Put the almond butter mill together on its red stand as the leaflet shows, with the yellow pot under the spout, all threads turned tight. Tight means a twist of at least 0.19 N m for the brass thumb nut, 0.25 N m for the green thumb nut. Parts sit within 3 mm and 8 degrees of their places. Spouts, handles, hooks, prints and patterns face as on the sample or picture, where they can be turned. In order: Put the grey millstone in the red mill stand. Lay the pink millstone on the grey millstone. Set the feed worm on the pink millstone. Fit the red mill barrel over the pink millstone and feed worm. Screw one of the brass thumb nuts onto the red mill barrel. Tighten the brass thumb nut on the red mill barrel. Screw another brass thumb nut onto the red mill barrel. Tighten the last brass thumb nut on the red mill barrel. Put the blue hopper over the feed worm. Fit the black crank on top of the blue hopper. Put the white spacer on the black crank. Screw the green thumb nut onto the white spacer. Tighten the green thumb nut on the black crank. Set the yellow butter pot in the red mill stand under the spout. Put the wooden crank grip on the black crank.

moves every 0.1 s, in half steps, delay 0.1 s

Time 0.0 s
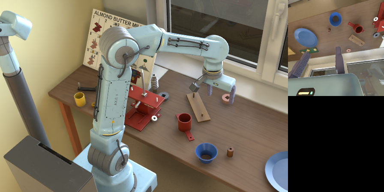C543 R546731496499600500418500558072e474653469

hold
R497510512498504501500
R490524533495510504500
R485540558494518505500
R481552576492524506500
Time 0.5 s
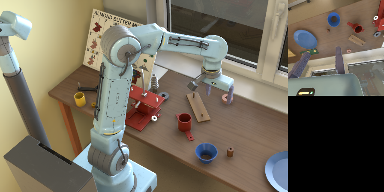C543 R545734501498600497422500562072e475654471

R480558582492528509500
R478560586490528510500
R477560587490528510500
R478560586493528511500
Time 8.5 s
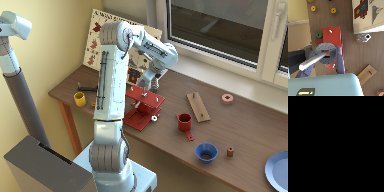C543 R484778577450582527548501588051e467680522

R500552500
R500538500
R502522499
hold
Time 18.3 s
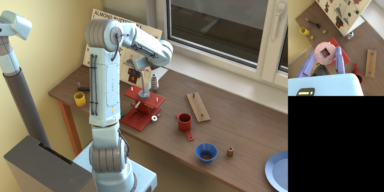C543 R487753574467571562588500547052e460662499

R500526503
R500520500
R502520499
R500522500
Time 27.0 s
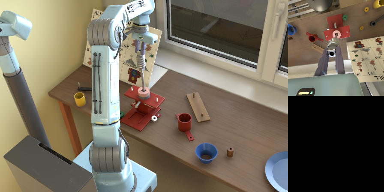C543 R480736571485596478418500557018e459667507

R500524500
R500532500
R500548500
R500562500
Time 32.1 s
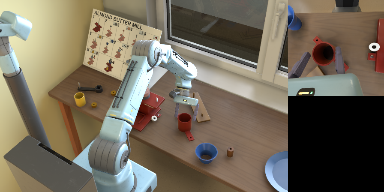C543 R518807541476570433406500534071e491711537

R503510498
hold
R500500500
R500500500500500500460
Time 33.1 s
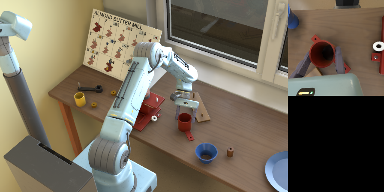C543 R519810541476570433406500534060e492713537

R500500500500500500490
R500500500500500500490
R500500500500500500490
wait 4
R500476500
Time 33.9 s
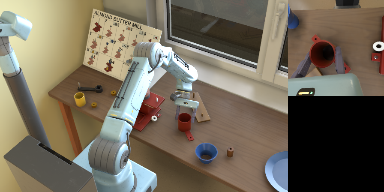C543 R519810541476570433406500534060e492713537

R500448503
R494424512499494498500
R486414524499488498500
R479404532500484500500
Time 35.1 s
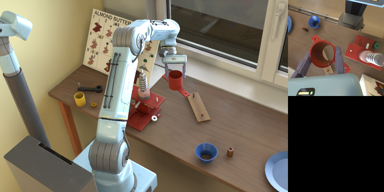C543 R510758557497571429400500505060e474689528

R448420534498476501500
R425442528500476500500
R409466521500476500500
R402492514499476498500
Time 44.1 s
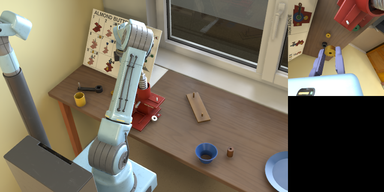C543 R461773590488599497522500403027e483685522

R599484483499490498500
R599494478499490498500
R599502470500492500500
R595512458500492500500
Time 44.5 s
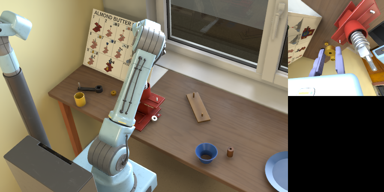C543 R483771586489599496529499404027e493683516

R582522448500490500500
R560534435500488500500
R538546422500488500500
R512552419500490500500
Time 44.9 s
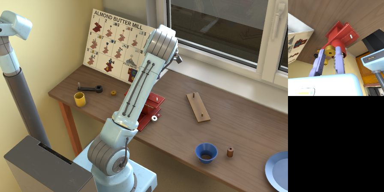C543 R499777573489599495537500407027e503682508

R495554425500492500500
R489542440500494500500
R491528459500496500500
R494514479
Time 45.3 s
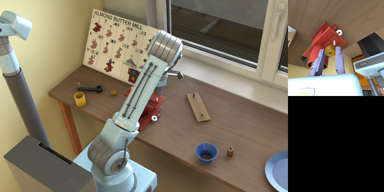C543 R498787558489599495542500409027e507680502

hold
hold
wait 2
R501508502
R503516500
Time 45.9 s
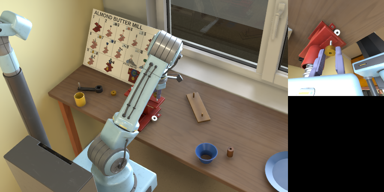C543 R498788556489599495542500409027e507680501

R501518502
R500516500
R500516500
R500514500
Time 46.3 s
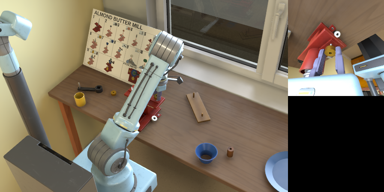C543 R498792556489599495542500409027e508682503

hold
hold
R494502499500548500500
R489500499500596500500
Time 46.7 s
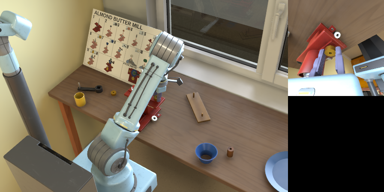C543 R498793556489599495542500409027e508683504

R487500500500612500500
R487500503500614500500
R489500506500616500500
R489500509500614500500
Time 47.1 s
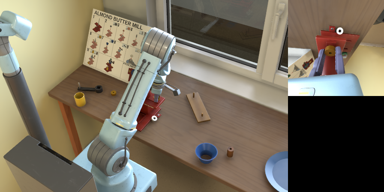C543 R495793556489599504466500406027e500678504

R493500511500614500500
R494500512500614500500
R498500514500616500500
R500502513500614500500
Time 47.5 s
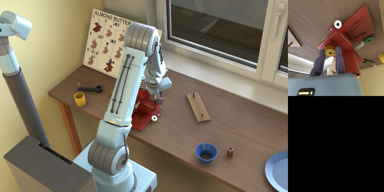C543 R493793558496599511406500466027e486674509

R503502513500616500500
R507502512500616500500
R509502511500616500500
R510500510500606500500
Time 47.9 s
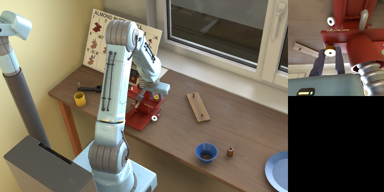C543 R494793561506599510414501550027e470674515

R507500505500566500500
hold
R503500500500504500500
hold
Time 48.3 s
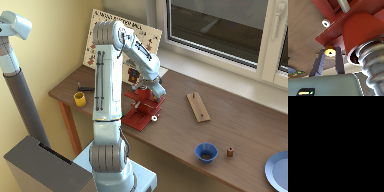C543 R495793563511599505450501586027e461677520

R500500500501500502518
R500500500504496502500
R498500501504488502500
R493500498505450503500
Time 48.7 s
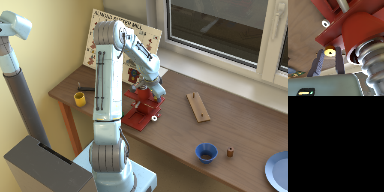C543 R495793563510599506449499586036e462677519

R489500493504408505500
R491498489501392502500
R492500486500390500500
R495500484500388500500
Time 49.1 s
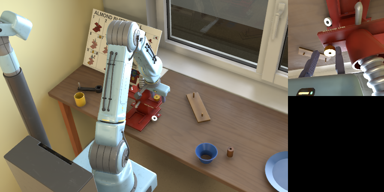C543 R493793562502599512411496546045e474674514

R500500484501390502500
R502500486500390500500e562508479
R506500485500390500500e555512482
R509500488500388500500
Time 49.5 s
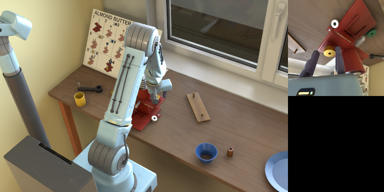C543 R493793558492599509407496463045e489675508

R511500489500390500500
R514500492500390500500
R515500496500390500500
R516502500501388502500
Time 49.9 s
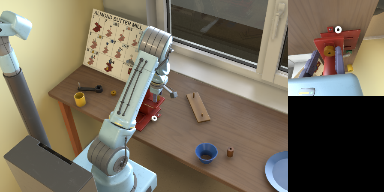C543 R495793556487599500465495406045e500678505

R514502502501394502460
R508500504504428502460
R501500504507470502460
R497500502506532501468
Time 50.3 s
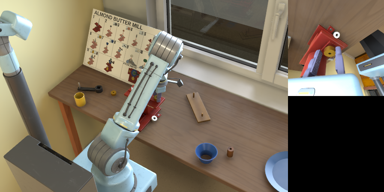C543 R498793556489599492537497407032e508683504

R490500500503584500500
R488500501500610500500
R488500504500614500500
R489500506502616499500
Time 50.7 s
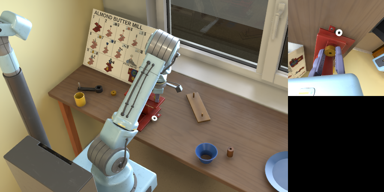C543 R496793556488599500489499401027e504680504

R491500507500616500500
R493500511500616500500
R494500512500614500500
R498500514500616500500
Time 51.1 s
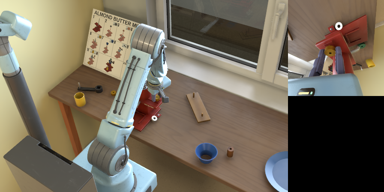C543 R493793558493599509417499444027e491675507

R500500513500614500500
R504500512500614500500
R507502512499616498500e414508537
R509502511499616498500e414514537
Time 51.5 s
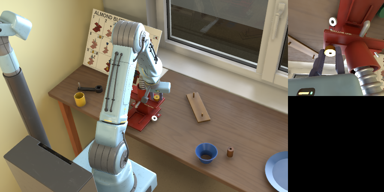C543 R493793561503599511404500528027e475674513

R511500507500610500500e426518533
R508500504500570500500
R503500500499526498500
R502500499
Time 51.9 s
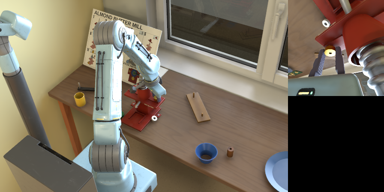C543 R495793563510599506448500586027e461677520

hold
R502500499500498500517
R500500500501496502500
R498500501504490502500
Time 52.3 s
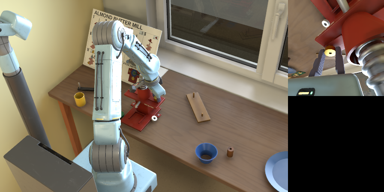C543 R495793563510599506450500587027e460677520

R493500498505454503500
R489500493502412503500
R491498489501392502500
R490498487501388502500
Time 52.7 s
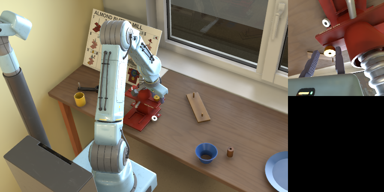C543 R494793562505599511424497565045e469675516

R494500487501390502500
R500500484500390500500
R503500485500388500500
R505500483500388500500
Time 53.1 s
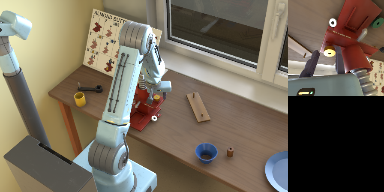C543 R493793559494599511401496486045e485674510

R509500488500390500500
R511500489500390500500
R514502492500392500500
R513502494500390500500
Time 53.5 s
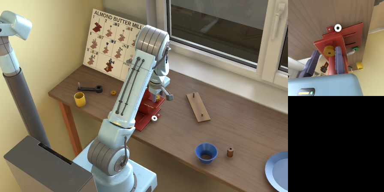C543 R494793556488599502445495416045e498677506

R514500499501390502500
R514500502501394502460
R511500504506424501460
R502502506507464502460
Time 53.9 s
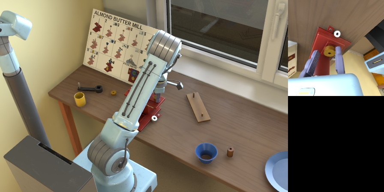C543 R497793556489599493524496403043e507682504

R497500502504524502466
R490500500501580502500
R487500500500608500500e455472505
R487500503502614499500
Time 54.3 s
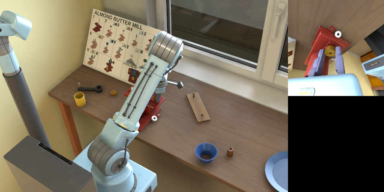C543 R497793556488599497513499401027e507682504

R488500507502616499500
R489500509500616500500
R491500512500616500500
R494502512502614499500
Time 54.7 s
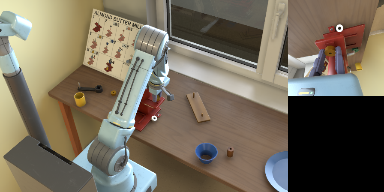C543 R494793557491599507432499427027e495676506

R497502515502616499500
R500502516500616500500
R504502515500614500500
R506502513500616500500
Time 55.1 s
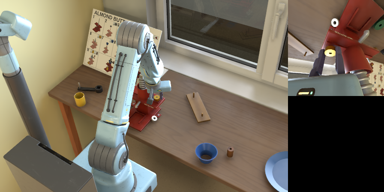C543 R493793560500599511400500505027e479674512

R509502511500616500500
R510502510500610500500
R509500505500574500500
R504500502500530500500
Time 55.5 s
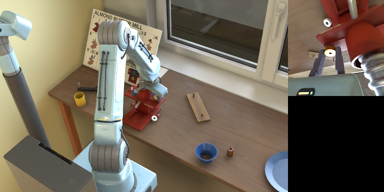C543 R494793562509599507439500579027e463676519

hold
hold
R501500502503496500517
R498500501504486502500
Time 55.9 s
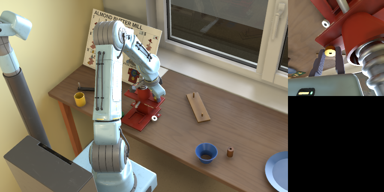C543 R495793563510599506451500587027e461677520

R494500499504448505500
R489500493504410505500
R491498489502392503500
R492500486501388502500
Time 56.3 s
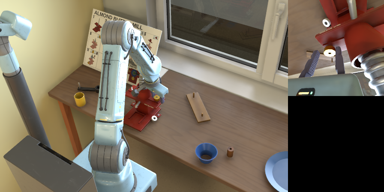C543 R494793562504599511422497563044e470675516

R493500485500388500500
R498500484500388500500
R503500485500388500500
R507500487500390500500
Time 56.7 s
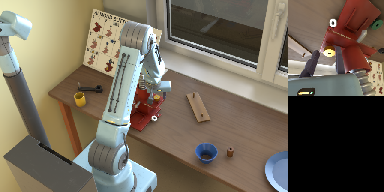C543 R492793559494599510402496483044e486674509

R509500488501390502500e553514484
R511500489501392502500e549518487
R514500492500392500500
R515500493500390500500
